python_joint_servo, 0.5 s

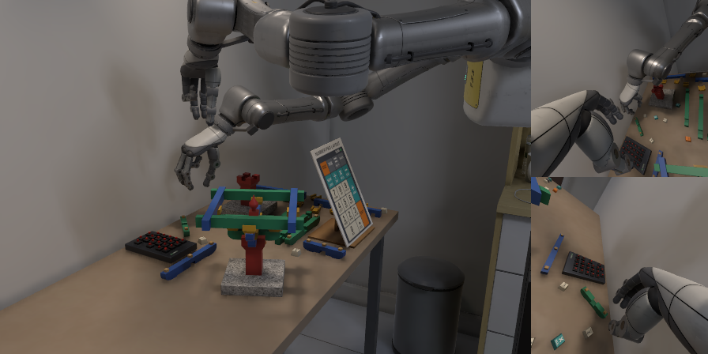R joints 53 20 -55 77 36 -54 17, 759 11 894, 13 -4 -99, 73 68 7, 30, tips 15 28 134, 26 74 136, 7 74 135, -11 43 72. L joints 62 62 -51 111 81 -62 9, 661 185 1103, 0 1 -100, -62 79 1, 67, tips 12 -9 134, 26 -92 135, 7 -92 135, -11 -43 71. Torso joints 795. Base. Camera 266 1170 1288, 25 -92 -29, -97 -26 0
right.servo_j([0.918, 0.346, -0.956, 1.338, 0.628, -0.940, 0.289])
right.gripper.move(0.030)
right.move_thumb(0.015, 0.028, 0.134)
right.move_index(0.026, 0.074, 0.136)
right.move_middle(0.007, 0.074, 0.135)
right.move_ring(-0.011, 0.043, 0.072)
left.servo_j([1.087, 1.082, -0.895, 1.943, 1.414, -1.089, 0.157])
left.gripper.move(0.067)
left.move_thumb(0.012, -0.009, 0.134)
left.move_index(0.026, -0.092, 0.135)
left.move_middle(0.007, -0.092, 0.135)
left.move_ring(-0.011, -0.043, 0.071)
torso.move(0.795)
base.move(0.000, 0.000, 0.000)

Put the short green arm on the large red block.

right.servo_j([0.898, 0.178, -0.897, 1.016, 0.484, -0.757, 0.462])
right.move_index(0.026, 0.073, 0.135)
right.move_middle(0.007, 0.073, 0.135)
right.move_ring(-0.011, 0.044, 0.071)
left.move_thumb(0.012, -0.010, 0.134)
left.move_index(0.025, -0.092, 0.135)
